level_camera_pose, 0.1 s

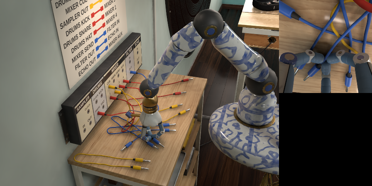R 5 892 981, 0 100 0, 65 0 76, 4, tips 0 -12 134, 9 6 134, -6 5 135. Base. Camera 896, -3 56 83, 100 5 0
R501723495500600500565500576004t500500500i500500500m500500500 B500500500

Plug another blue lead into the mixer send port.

R501721495500600500565500576000t500502499i498499498m506495498
